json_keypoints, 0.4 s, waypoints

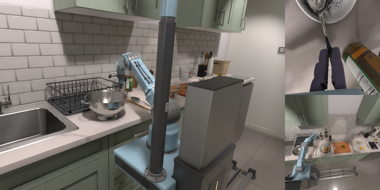R 745 -265 967, 26 -20 -94, 75 -57 33, 7. Base. Camera -441 653 1351, 68 -67 -29, -69 -72 5
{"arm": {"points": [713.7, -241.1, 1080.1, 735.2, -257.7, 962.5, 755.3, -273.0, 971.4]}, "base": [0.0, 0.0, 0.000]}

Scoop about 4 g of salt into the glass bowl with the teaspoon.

{"arm": {"points": [716.0, -253.0, 1074.7, 731.7, -248.3, 955.4, 744.5, -263.9, 958.2]}, "base": [0.0, -0.1, 0.000]}
